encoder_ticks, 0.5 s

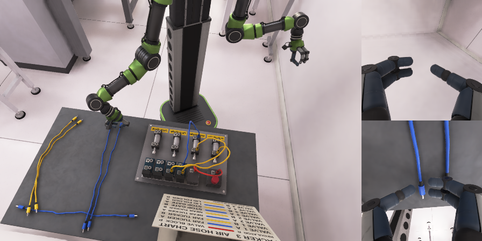R joints 74 12 68 30 -106 50, 243 -590 23, 0 0 -100, -54 -84 0, 22, tips 0 -20 129, 12 19 130, -12 19 130. L joints 64 -9 120 20 -99 -74, 384 479 245, 87 -17 -47, -44 21 -88, 31, tips 0 24 129, 12 -24 130, -12 -24 130. Torso joints 780. Base. Camera 904 -512 1073, -46 22 -86, 40 92 2
2888,2184,2822,2392,837,2621,22,0,-20,129,12,19,130,-12,19,130,2771,1948,3408,2278,918,1209,31,0,24,129,12,-24,130,-12,-24,130,780,0,0,2048

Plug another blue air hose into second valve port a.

2884,2206,2742,2376,878,2577,20,0,-19,129,12,18,130,-12,19,130,2771,1948,3409,2278,918,1210,31,0,24,130,12,-24,130,-12,-24,130,780,0,0,2048
